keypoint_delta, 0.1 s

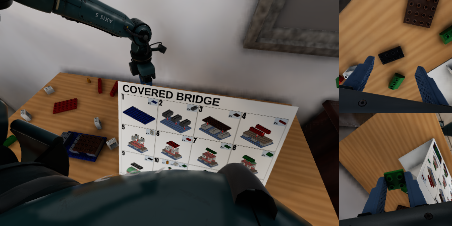R 342 180 228, 0 100 1, -52 1 -86, 31. L -92 402 467, -1 100 -1, 44 0 -90, 69. Base. Head 22 50. Camera 512, 0 77 64, 100 0 0

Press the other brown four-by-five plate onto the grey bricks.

R500500500484500474516499526 L506503501501500500501500500 B500500500 E500500
